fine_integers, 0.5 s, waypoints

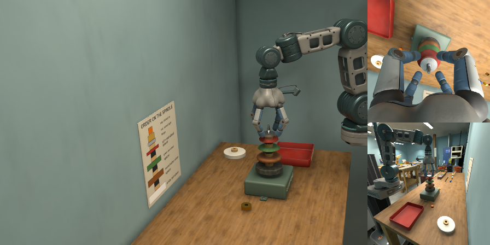R 513 170 230, 1 0 -100, 41 91 0, 58, tips 0 -39 158, 39 0 158, 0 38 157, -39 0 158. Base. Camera 217 1485 724, 41 -86 -32, -91 -41 -8
51315,17028,23028,6639,30631,-54,5808,0,-3876,15780,3879,0,15757,0,3832,15720,-3864,0,15771,0,0,0

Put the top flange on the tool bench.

51329,16945,22232,6635,30619,-42,4571,0,-2877,15780,2979,0,15758,0,3031,15720,-2864,0,15771,-3,0,1
